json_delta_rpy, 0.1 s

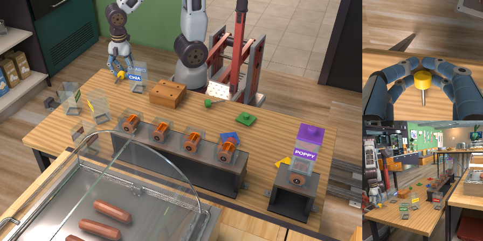R 553 -197 22, 2 0 -100, -26 96 0, 3, tips 18 -13 144, 18 7 142, -18 22 146, -18 -22 147. Base. Camera 1538 699 865, -65 -40 -65, -52 86 -1

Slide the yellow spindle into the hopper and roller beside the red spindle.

{"arm": {"position": {"x": 0.0, "y": 0.0, "z": 2.3}, "grip": 0.19}}
